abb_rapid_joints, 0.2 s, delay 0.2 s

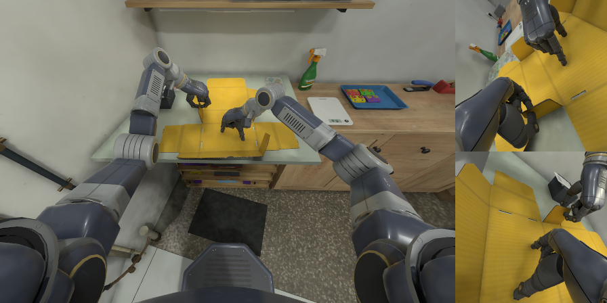R joints 22 68 -70 73 75 -66 -20, 568 -5 16, 0 1 -100, 45 89 1, 57, tips 15 -4 125, 15 92 127, 6 43 68, -9 40 61, -21 39 55. L joints 7 72 -12 34 47 -89 -80, 681 130 57, 17 2 -98, -15 99 -1, 0, tips 17 -36 106, 19 -50 107, 6 -45 63, -10 -43 56, -22 -41 51. Torso joints 503. Base. Camera 107 1 506, 60 1 -80, 2 -100 0
T_ROB_R: MoveAbsJ [22.2,68.1,-69.9,72.9,75.2,-65.6,-20.4], vmax, fine, tool0;
T_ROB_R: g_MoveTo 57.2;
T_ROB_R: Set_thumb [14.7,-4.4,125.3];
T_ROB_R: Set_index [15.1,92.3,127.4];
T_ROB_R: Set_middle [6.1,43.3,68.4];
T_ROB_R: Set_ring [-9.5,39.7,60.7];
T_ROB_R: Set_little [-20.6,39.2,54.8];
T_ROB_L: MoveAbsJ [6.6,72.2,-11.8,34.4,47.0,-89.4,-79.6], vmax, fine, tool0;
T_ROB_L: g_MoveTo 0.0;
T_ROB_L: Set_thumb [17.2,-35.7,106.3];
T_ROB_L: Set_index [19.4,-50.4,107.2];
T_ROB_L: Set_middle [6.5,-44.5,63.1];
T_ROB_L: Set_ring [-10.4,-42.5,55.8];
T_ROB_L: Set_little [-21.9,-41.5,50.7];
Set_torso [502.9];
Set_base [0.0,0.0,0.0];

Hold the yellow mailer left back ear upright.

T_ROB_R: MoveAbsJ [22.1,67.4,-70.4,72.2,75.0,-65.3,-21.0], vmax, fine, tool0;
T_ROB_R: g_MoveTo 42.2;
T_ROB_R: Set_thumb [14.8,7.8,127.2];
T_ROB_R: Set_index [14.8,86.3,127.9];
T_ROB_R: Set_middle [6.1,43.3,64.0];
T_ROB_R: Set_ring [-9.4,40.7,57.4];
T_ROB_R: Set_little [-20.9,40.3,52.0];
T_ROB_L: MoveAbsJ [9.0,60.1,-12.5,59.3,45.6,-93.9,-73.7], vmax, fine, tool0;
T_ROB_L: Set_thumb [20.0,-49.4,99.2];
T_ROB_L: Set_index [22.3,-38.4,98.5];
T_ROB_L: Set_middle [6.4,-44.5,63.0];
T_ROB_L: Set_ring [-10.7,-42.8,55.6];
T_ROB_L: Set_little [-21.5,-41.5,50.6];
